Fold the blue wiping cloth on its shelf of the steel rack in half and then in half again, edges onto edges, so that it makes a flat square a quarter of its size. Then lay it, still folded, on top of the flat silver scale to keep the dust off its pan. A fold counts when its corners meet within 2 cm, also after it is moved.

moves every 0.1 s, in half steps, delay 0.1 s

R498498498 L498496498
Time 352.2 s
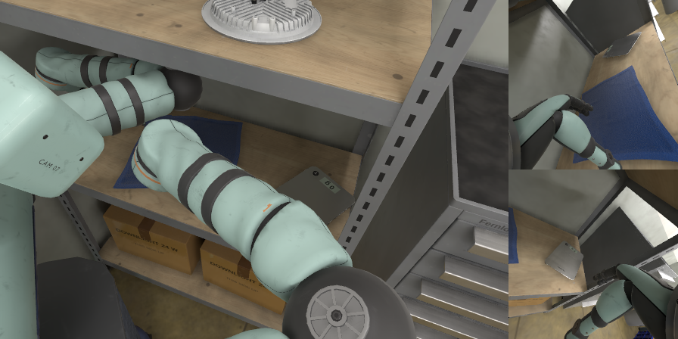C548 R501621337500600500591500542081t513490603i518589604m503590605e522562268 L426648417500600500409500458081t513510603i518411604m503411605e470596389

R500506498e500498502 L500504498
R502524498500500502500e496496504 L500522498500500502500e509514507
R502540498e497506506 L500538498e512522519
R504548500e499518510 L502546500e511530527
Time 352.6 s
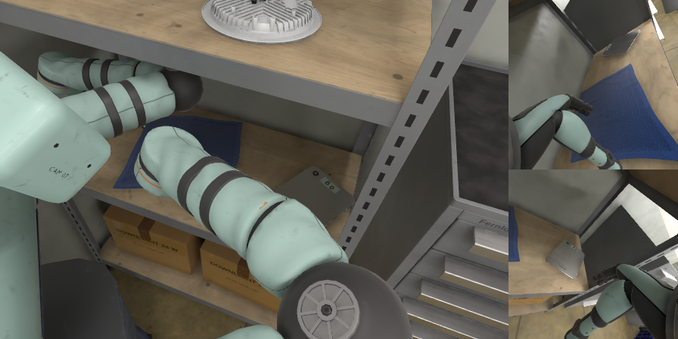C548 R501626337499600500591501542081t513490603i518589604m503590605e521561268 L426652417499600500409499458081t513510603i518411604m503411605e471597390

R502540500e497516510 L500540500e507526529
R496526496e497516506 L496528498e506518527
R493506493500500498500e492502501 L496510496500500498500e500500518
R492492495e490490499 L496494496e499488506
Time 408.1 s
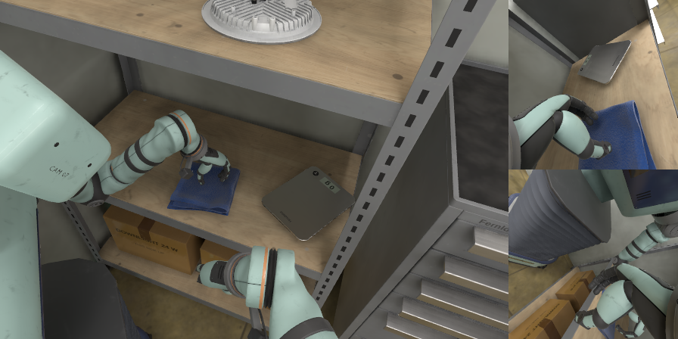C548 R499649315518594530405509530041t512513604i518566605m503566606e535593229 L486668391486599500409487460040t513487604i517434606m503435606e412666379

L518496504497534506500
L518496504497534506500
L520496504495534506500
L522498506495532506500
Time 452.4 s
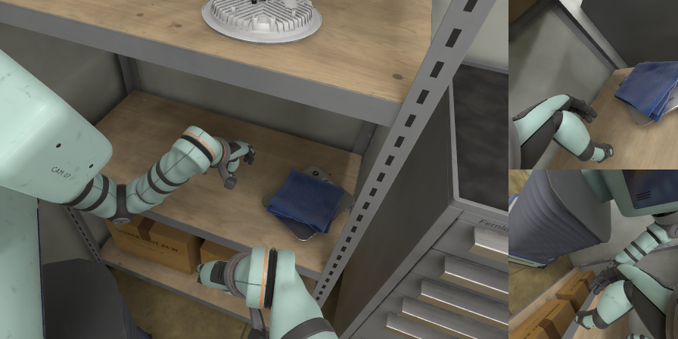C548 R499649315518594530405509530041t512513604i518566605m503566606e535593229 L502652388512598516443520420054t513493604i518427605m504427605e433666368

L440488514513488493500
L453490514511490493500e458504518
L467492509509492495500e472500515
L484494504e487500507
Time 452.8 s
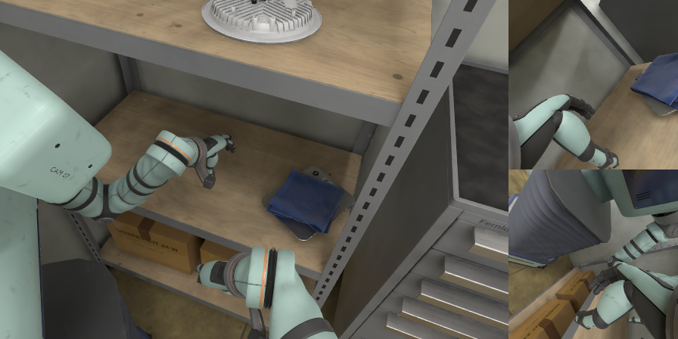C548 R499649315518594530405509530041t512513604i518566605m503566606e535593229 L491650391515595526451530418070t513502604i518419605m504420605e422669370

Le500498504
hold
hold
hold
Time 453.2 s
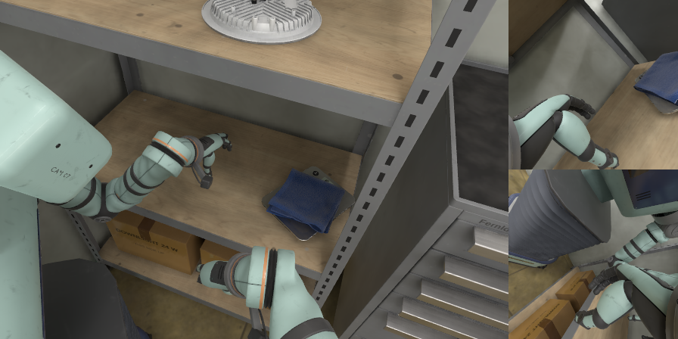C548 R499649315518594530405509530041t512513604i518566605m503566606e535593229 L490650392515595527452531418070t513502604i518419605m504420605e421669370

hold
hold
hold
hold
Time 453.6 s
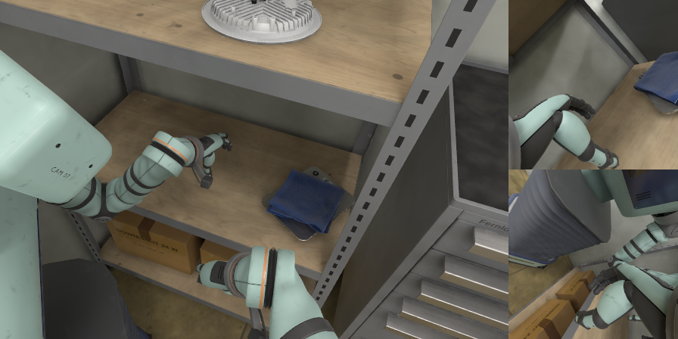C548 R499649315518594530405509530041t512513604i518566605m503566606e535593229 L490650392515595527452531418070t513502604i518419605m504420605e421669370

done
